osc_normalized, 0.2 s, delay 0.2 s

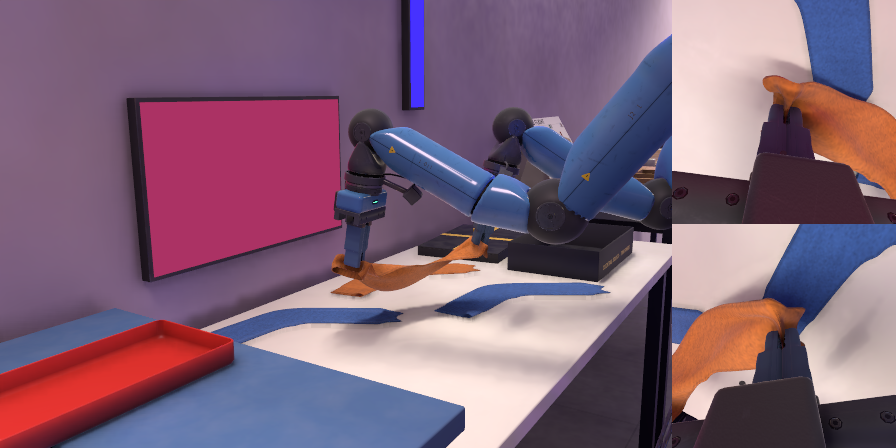R 493 33 138, 22 13 -97, -77 -58 -26, 4. L 619 292 139, 16 2 -99, 6 -100 -1, 3. Base. Camera 23 1189 403, 57 -80 -18, -82 -57 -3

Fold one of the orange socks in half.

[0.000, 0.000, 0.000, 0.000, 0.000, 0.000, 0.86, 0.000, 0.000, 0.000, 0.000, 0.000, 0.000, 1.00, 0.184, 0.012, -0.017]
